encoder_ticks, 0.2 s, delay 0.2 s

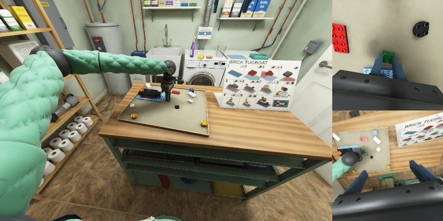R joints 130 36 -101 82 -60 107 -133, 788 -209 487, 0 0 -100, 0 -100 0, 110. L joints 101 30 -105 99 98 -79 -39, 784 43 31, 0 0 -100, -96 28 0, 25. Torso joints 562. Camera 148 5 470, 75 6 -65, 8 -100 0
3524,2459,898,2978,1362,3263,535,110,3196,2390,854,3178,3158,1149,1604,25,562

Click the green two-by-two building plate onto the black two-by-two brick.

3525,2459,898,2979,1362,3263,535,110,3223,2395,858,3177,3180,1134,1610,0,562
